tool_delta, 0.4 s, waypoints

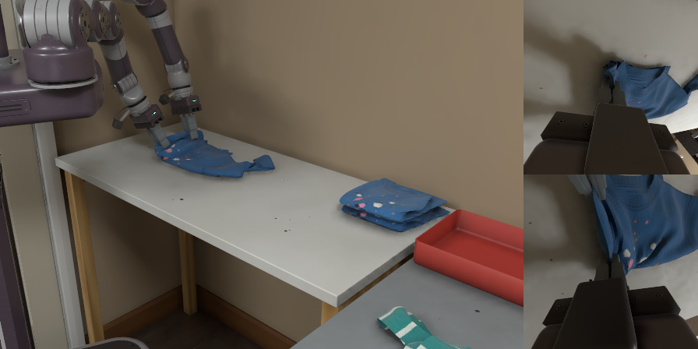R -302 582 1643, 43 90 10, 70 -26 -66, 8. L -224 584 1731, 19 97 -18, 70 -26 -67, 7. Base. Camera 624, 0 38 92, 100 0 0

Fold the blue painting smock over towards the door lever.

R499500500499500500520 L500500500500500500519 B500500500
